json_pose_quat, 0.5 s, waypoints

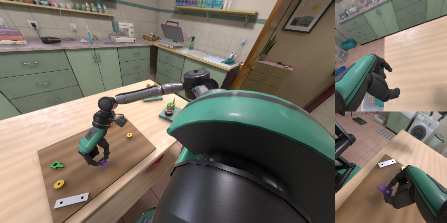R 385 -161 850, -21 3 -98, 17 99 0, 9, tips 15 29 125, 16 62 126, 6 44 66, -10 41 59, -21 41 53. L 550 303 1000, 0 -26 -97, -100 0 0, 31, tips 15 -15 124, 15 -79 125, 6 -44 74, -10 -40 66, -21 -39 60. Base. Head -61 36. Camera 103 -76 1295, 31 -71 -63, -87 -49 12
{"right": {"position": [0.385, -0.161, 0.850], "rotation": [0.105, -0.083, -0.991, -0.009], "gripper": 0.009, "thumb": [0.015, 0.029, 0.125], "index": [0.016, 0.062, 0.126], "middle": [0.006, 0.044, 0.066], "ring": [-0.010, 0.041, 0.059], "little": [-0.021, 0.041, 0.053]}, "left": {"position": [0.550, 0.303, 1.000], "rotation": [0.092, 0.702, -0.701, 0.092], "gripper": 0.031, "thumb": [0.015, -0.015, 0.124], "index": [0.015, -0.079, 0.125], "middle": [0.006, -0.044, 0.074], "ring": [-0.010, -0.040, 0.066], "little": [-0.021, -0.039, 0.060]}, "base": [0.000, 0.000, 0.000], "head": [-1.063, 0.624]}

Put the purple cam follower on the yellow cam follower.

{"right": {"position": [0.368, -0.294, 0.888], "rotation": [0.104, -0.262, -0.959, -0.027], "gripper": 0.000, "thumb": [0.016, 0.034, 0.123], "index": [0.016, 0.056, 0.125], "middle": [0.006, 0.044, 0.068], "ring": [-0.010, 0.042, 0.059], "little": [-0.021, 0.040, 0.054]}, "left": {"position": [0.550, 0.303, 1.001], "little": [-0.021, -0.039, 0.059]}, "head": [-1.060, 0.623]}
